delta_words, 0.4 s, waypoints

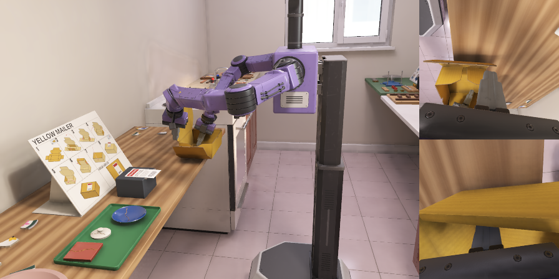R -81 583 1803, -37 93 8, 90 38 -21, 0. L -163 447 1494, -8 89 44, -97 -18 19, 0. Base. Camera 1439, -1 30 95, 100 5 0

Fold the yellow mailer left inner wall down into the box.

R down 7 away 1 tipright 1 L right 16 down 7 near 29 tipnear 3 ccw 5 tipleft 7 B500500500
